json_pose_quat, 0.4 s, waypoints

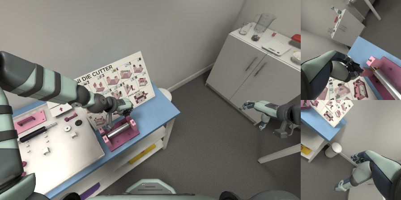R 389 -413 239, 2 -1 -100, 94 34 1, 81, tips 13 -10 103, 18 89 104, 4 90 105, -10 90 102. L 461 113 166, 12 9 -99, -56 83 1, 21, tips 13 -23 104, 18 -56 105, 3 -57 105, -11 -51 102. Base. Head 0 55. Camera 126 -3 743, 58 0 -82, -1 -100 0
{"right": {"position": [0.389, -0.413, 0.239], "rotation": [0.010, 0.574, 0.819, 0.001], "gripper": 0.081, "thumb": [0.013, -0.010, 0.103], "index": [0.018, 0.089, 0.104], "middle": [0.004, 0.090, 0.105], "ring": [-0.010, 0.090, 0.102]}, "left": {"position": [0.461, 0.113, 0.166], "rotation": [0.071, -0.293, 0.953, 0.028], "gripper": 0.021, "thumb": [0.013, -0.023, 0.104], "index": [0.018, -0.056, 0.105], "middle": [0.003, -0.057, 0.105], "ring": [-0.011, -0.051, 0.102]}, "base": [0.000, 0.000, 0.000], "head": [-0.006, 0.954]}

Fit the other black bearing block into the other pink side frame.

{"right": {"position": [0.389, -0.412, 0.240]}, "left": {"position": [0.462, 0.099, 0.151], "rotation": [0.076, -0.293, 0.953, 0.027], "gripper": 0.006, "thumb": [0.015, -0.035, 0.101], "index": [0.018, -0.049, 0.103], "middle": [0.003, -0.053, 0.105], "ring": [-0.011, -0.052, 0.102]}}
